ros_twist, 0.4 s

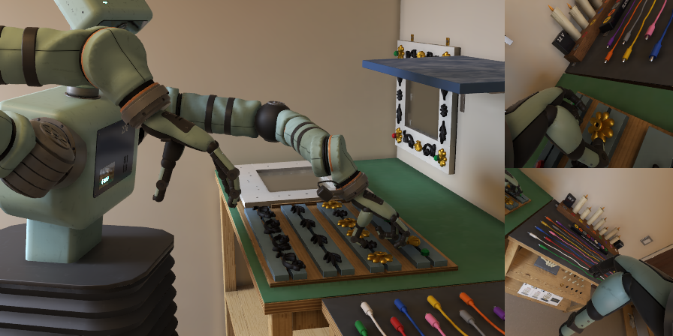R 398 -395 263, 0 0 -100, 100 0 0, 81, tips 13 -10 103, 18 89 104, 3 90 105. L 626 15 42, 0 0 -100, -100 3 0, 33, tips 12 -8 92, 13 -71 92, 5 -37 63. Base. Camera 638 -1148 495, -21 95 -24, 98 21 -3

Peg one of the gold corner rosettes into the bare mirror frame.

right_twist: {linear: {x: 0.000, y: 0.000, z: 0.000}, angular: {x: 0.00, y: 0.00, z: 0.00}}
right_gripper: {position: 0.081}
right_thumb: {thumb_x: 0.000, thumb_y: 0.000, thumb_z: 0.000}
right_index: {index_x: 0.000, index_y: 0.000, index_z: 0.000}
right_middle: {middle_x: 0.000, middle_y: 0.000, middle_z: 0.000}
left_twist: {linear: {x: 0.000, y: -0.005, z: -0.028}, angular: {x: 0.00, y: 0.01, z: 0.00}}
left_gripper: {position: 0.033}
left_thumb: {thumb_x: 0.000, thumb_y: 0.000, thumb_z: 0.000}
left_index: {index_x: 0.000, index_y: 0.000, index_z: 0.000}
left_middle: {middle_x: 0.000, middle_y: 0.000, middle_z: 0.000}
cmd_vel: {linear: {x: 0.000, y: 0.000}, angular: {z: 0.000}}
